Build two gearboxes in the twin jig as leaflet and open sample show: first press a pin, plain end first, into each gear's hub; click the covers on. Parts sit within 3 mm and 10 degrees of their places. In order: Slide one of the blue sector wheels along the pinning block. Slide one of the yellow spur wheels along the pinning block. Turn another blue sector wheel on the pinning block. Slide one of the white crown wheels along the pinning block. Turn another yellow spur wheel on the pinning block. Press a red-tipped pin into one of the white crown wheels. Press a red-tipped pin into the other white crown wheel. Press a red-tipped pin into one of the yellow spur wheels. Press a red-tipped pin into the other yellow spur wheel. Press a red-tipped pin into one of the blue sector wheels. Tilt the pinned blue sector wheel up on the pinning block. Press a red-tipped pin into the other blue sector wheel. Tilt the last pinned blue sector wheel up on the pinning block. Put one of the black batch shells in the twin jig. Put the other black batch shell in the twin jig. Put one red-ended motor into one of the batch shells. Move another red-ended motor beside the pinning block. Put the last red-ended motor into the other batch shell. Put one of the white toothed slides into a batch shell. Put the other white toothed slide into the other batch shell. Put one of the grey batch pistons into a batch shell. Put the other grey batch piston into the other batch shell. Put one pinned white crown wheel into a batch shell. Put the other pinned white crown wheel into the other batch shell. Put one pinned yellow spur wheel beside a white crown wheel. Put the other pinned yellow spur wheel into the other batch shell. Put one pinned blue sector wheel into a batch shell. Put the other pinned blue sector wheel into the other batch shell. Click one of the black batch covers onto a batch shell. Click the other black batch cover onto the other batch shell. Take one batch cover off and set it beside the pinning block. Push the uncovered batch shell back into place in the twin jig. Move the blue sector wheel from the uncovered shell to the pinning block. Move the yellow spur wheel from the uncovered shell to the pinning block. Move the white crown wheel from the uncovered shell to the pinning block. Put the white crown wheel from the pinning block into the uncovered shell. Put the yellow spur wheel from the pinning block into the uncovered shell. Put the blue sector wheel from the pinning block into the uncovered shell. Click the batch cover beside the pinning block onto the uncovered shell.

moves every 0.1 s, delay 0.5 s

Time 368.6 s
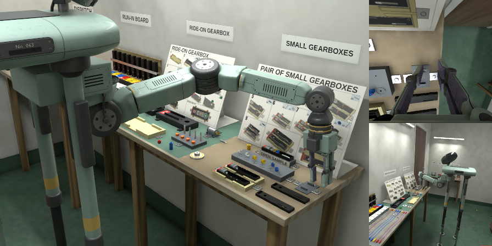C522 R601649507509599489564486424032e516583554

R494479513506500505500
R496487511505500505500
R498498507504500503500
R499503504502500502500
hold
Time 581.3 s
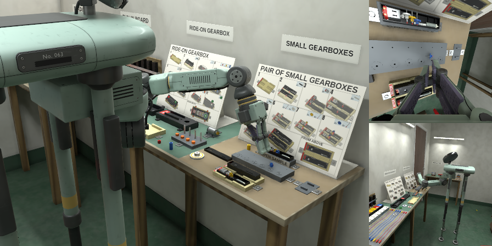C522 R562637534531589467561454435006e457600578

R518513507500502500500
R519517506500503500500
R513517501500503500500
R508513498500502499500
R505510497
R503507497
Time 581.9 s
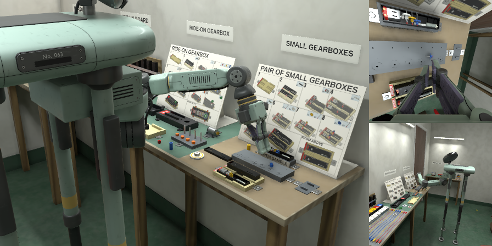C522 R564639535531589466560454435006e460601578

R502506497
hold
hold
hold
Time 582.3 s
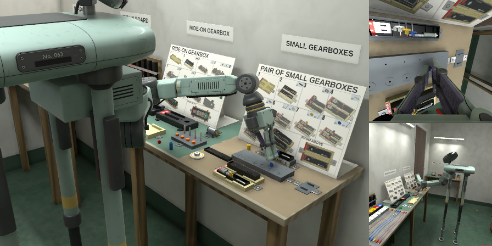C522 R569645535530589465558454432006e464604578

R499500500500500500494
hold
R500500500
hold
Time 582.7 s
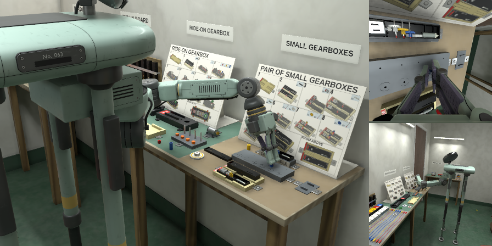C522 R570647534530589465558454432006e465604578

hold
hold
hold
hold
hold
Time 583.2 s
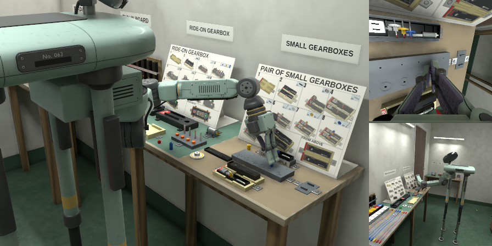C522 R570647534530589465558454433002e465604578

hold
R496490498504507499500
R492481495508515498500e504489500
R484479490512524498500
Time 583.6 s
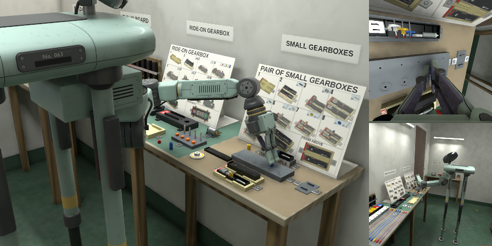C522 R570647534530589465558454432002e465604578

R478486486515530498500
R474493483515532499500
R472497482514533499500
R471499482513534500500
R472500483512534501500
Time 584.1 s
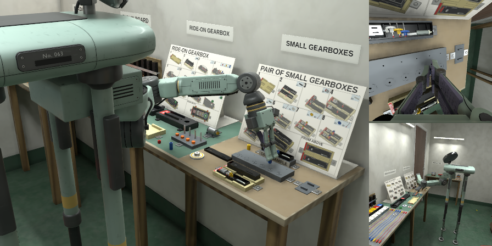C522 R566641532526592469542461418002e466600578

R472500483511535503500
R472501483510535504500
R471502483509535504500e510495498
R474505484507533505500e511500499
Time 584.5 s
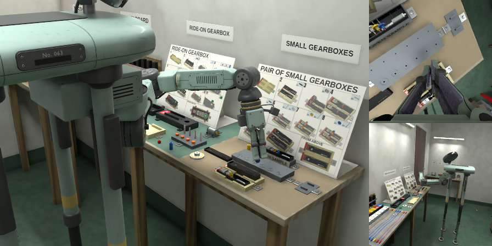C522 R555639525515597479498480402002e466595578

R481512488506529505500
R490517494504521504500
R497513498502512502500
hold
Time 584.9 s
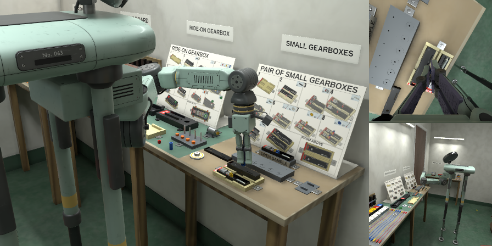C522 R543639518504599490450493414002e469591577

hold
R500500500
hold
hold
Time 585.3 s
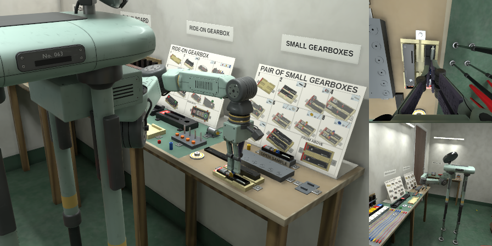C522 R538645514496600496426495433002e473592577

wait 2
R500502500
R500503500499500499500
R500504500
R500504500499500500500
R500505500499500500500
R500506500
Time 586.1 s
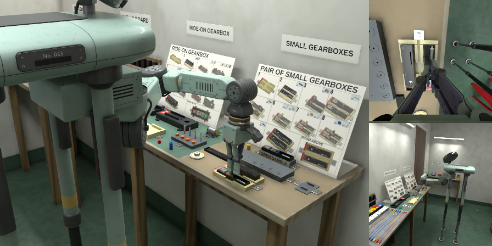C522 R538645514496600496425495434002e473593577

hold
hold
R500500500
hold
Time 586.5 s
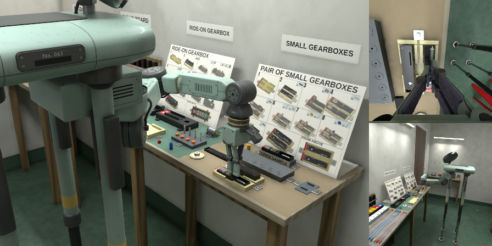C522 R538647514496600495425494434002e472594577

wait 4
R500500500500500500510
R500500500500500500504
R500498500
R500495500
R500490500
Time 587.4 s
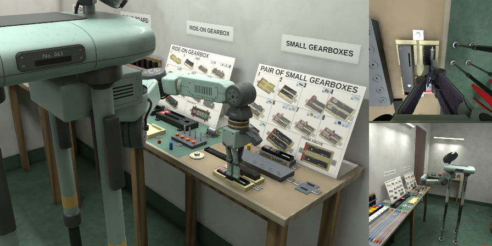C522 R538648514497600495425494434002e472595577

R499486501
R497483504
R494484507
R491486510
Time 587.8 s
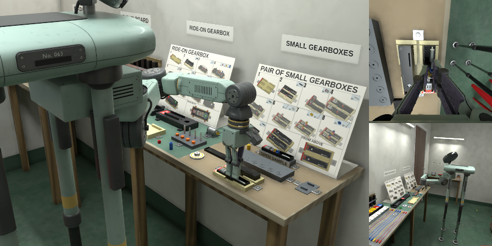C522 R538647514497600495425494434010e472594577

R489489512
R492493510
R496497505
R499500501
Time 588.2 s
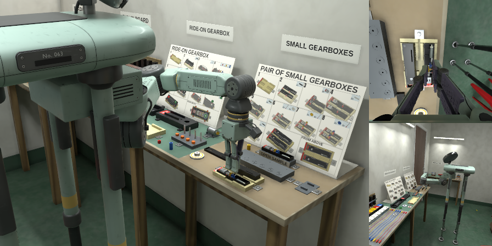C522 R536641516497600495425494434010e470591577

hold
hold
R499500512500500500526
R497500526501500500500
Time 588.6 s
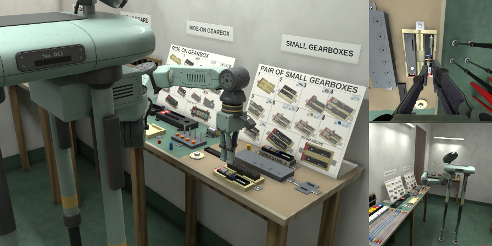C522 R533637520497600495425494434010e464591578

R495500541501500499500e466491499
R494500550502501498500e462488497
R493499554
R494500554502501499500
R494501553503501499500
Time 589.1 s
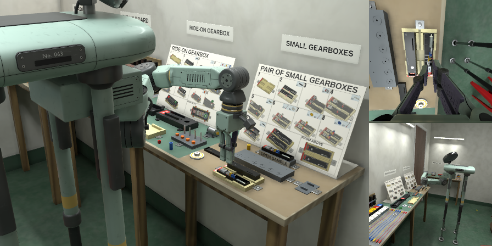C522 R533638523497600495425494434011e461591578

R494502550
R496505534502500499500
R498509519
R499508508
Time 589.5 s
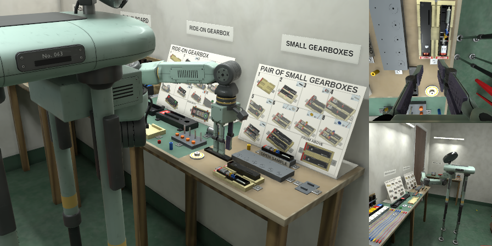C522 R530637543499600497424497435036e446589577

hold
hold
hold
R501508500
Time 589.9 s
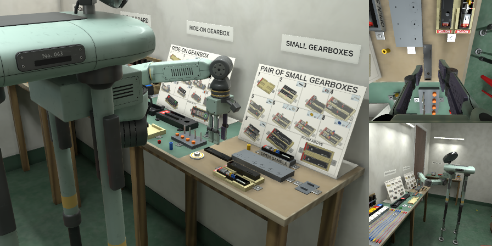C522 R528639561500600499424499435036e440592576

R501516500
R500522499500501500500
R500521499
R500517500
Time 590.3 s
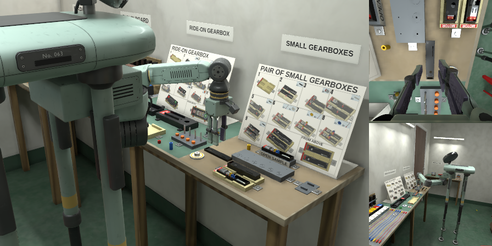C522 R528640562500600500424500435036e439592576

R500512500
R499509500
R500507500
hold
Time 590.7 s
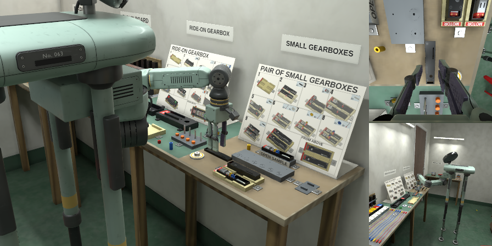C522 R528648562500600500423500436036e439596576

hold
hold
R500500500500500500479
hold
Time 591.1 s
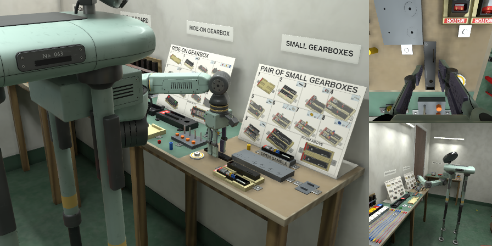C522 R528653562500600500423500436036e439598576

hold
hold
hold
hold
hold
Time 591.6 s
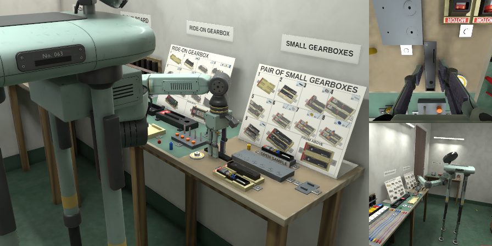C522 R528653562500600500423500436030e439598576

hold
hold
hold
R500487499
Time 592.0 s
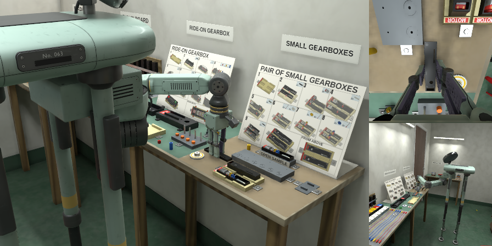C522 R528653562500600500423500436024e439598576

R501474494
R504467480
R506471464
R509482453
R510493447e531493503
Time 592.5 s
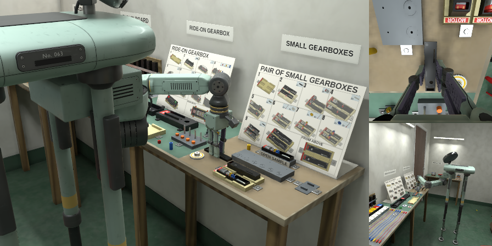C522 R528653562500600500423500436024e439597576

R511499445
R510500444
R510501447
R509504450
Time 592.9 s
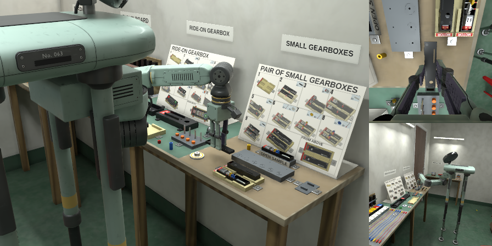C522 R530640551500600500423500436024e445590577

R507511465
R503515483
R501511496
hold
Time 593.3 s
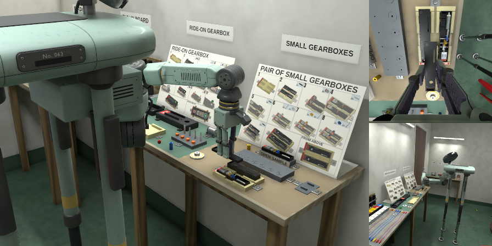C522 R534639529500600501423500436024e461587577

R500501500
hold
hold
hold
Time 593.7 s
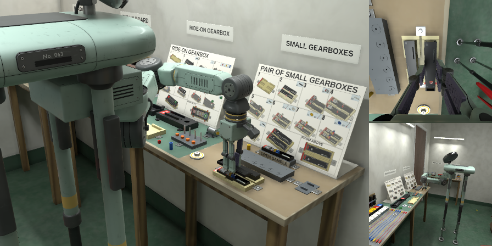C522 R537644516500600500423500436024e469587577

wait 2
R500502501500499500500
R500505501
R500507500
R500506500
R500505500
R500504500
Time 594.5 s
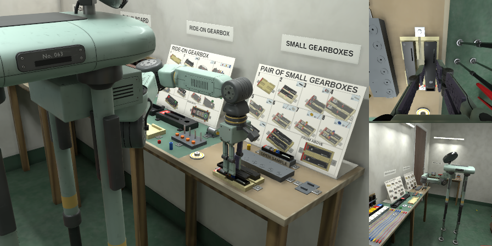C522 R537644516500600500423500436024e469587577

hold
hold
R500501500
R500501500499500499500
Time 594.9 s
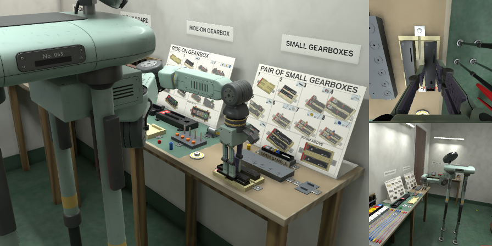C522 R537647516500600500424500435024e469588577

hold
hold
R500502500500500500510
R500502500500500500508
hold
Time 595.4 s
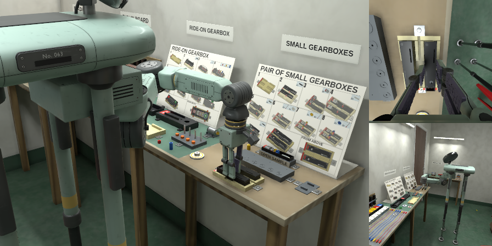C522 R537648516500600500424500435024e469589577

hold
R500499500
R500497500
R500495500
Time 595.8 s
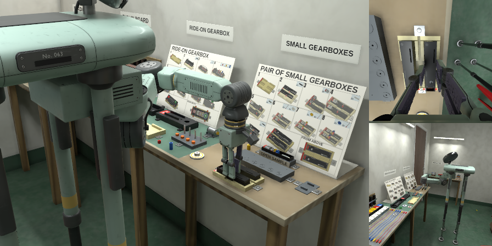C522 R536648516501600499424500435028e469589577

R500493500
R500493500501500501500
hold
hold
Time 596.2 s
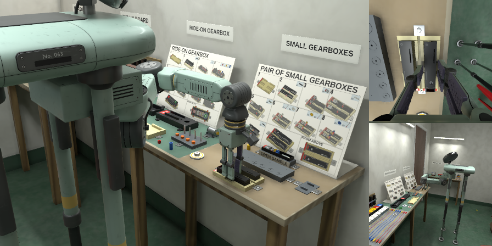C522 R536648516501600499424500435032e469589577

R500500500
R500500500500500500468
hold
hold
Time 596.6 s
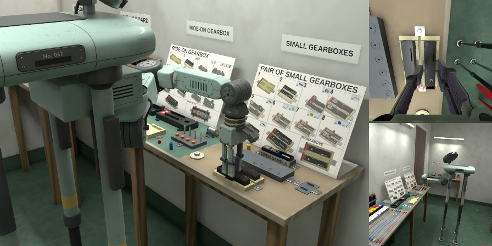C522 R536645516500600500424500435032e469587577

hold
hold
hold
hold
hold
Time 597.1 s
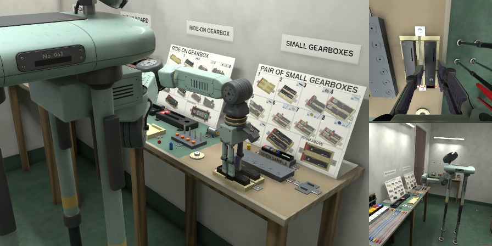C522 R537645516500600500424500435026e469587577

R500501500
R500503500
R500503500
hold
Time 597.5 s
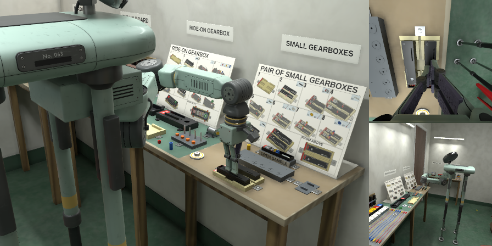C522 R537645516500600500424500435000e469587577

hold
R500503501
R500505501
hold
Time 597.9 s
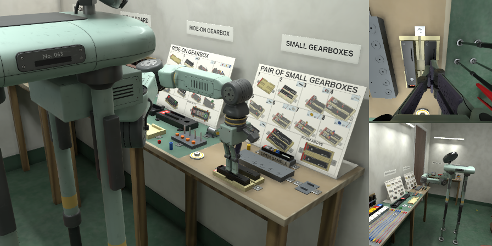C522 R537646516500600500424500435000e469588577

hold
R500505500
R500506500
R500508500
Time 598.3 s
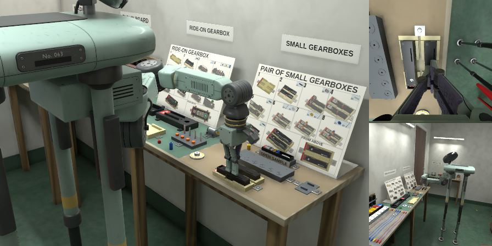C522 R537647517500600500424500435000e469588577

R500508500
R500509500
R500510500
R500511500
R500512500
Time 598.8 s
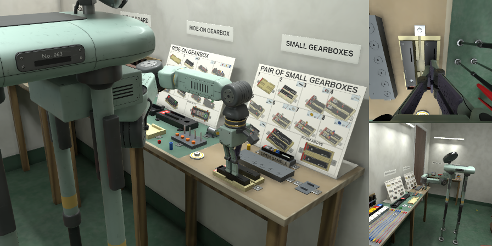C522 R537647517500600500424500435000e469588577

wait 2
R499509500
R499506500
R500503500
R500500500
R500497500
R500492500500500500514
R500485500
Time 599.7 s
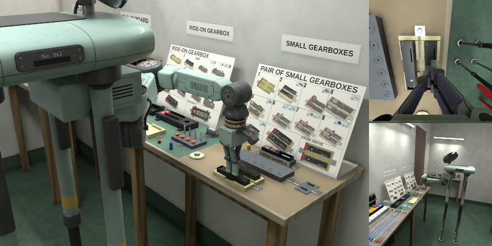C522 R537647517501600500424501435000e469588577

R499482500
R500488500
R500496500
Re501505501
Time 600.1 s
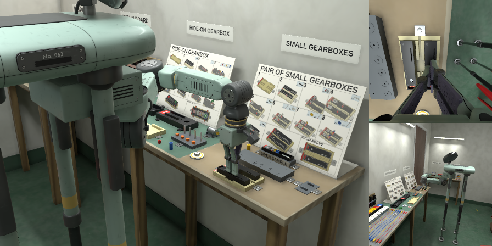C522 R537645517500600500424500435000e469587577

hold
hold
R499489499500500500540
R497476497500500500540
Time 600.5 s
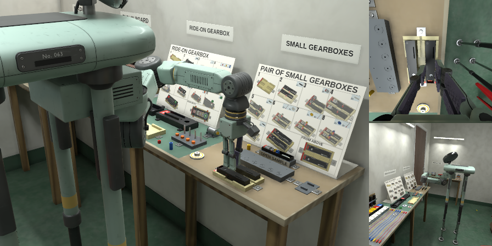C522 R537640517500600500424500435020e469585576

R492466493500500500540
R487463489500500500540
R487468489500500500540
R490477492500500501540
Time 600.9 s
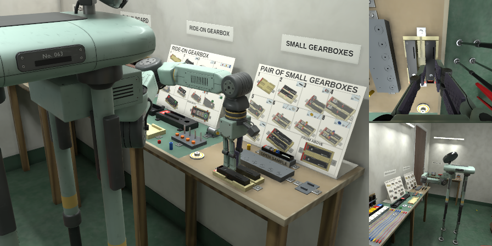C522 R536639516500600500424500435020e469585576

R495489496500500501532
hold
R500500500
R500500500
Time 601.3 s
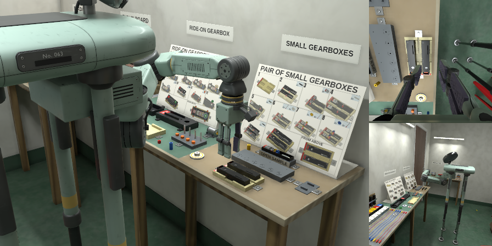C522 R532625513501600500424501435048e468578575

hold
hold
hold
hold
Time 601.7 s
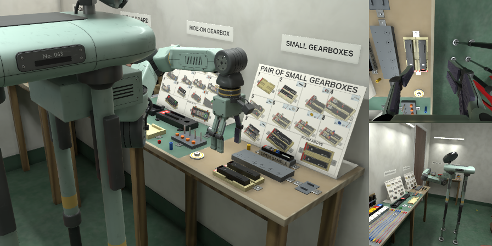C522 R531622512500600500424500435080e468576575

hold
hold
hold
hold
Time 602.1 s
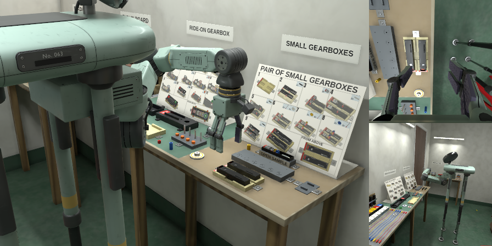C522 R531622512500600500424500435080e468576575

hold
hold
hold
hold
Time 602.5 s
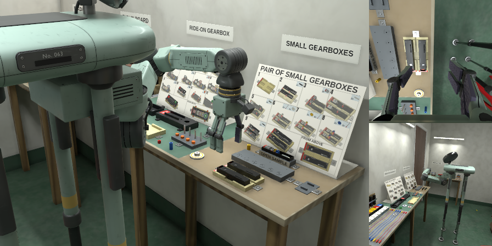C522 R531622512500600500424500435080e468576575

done
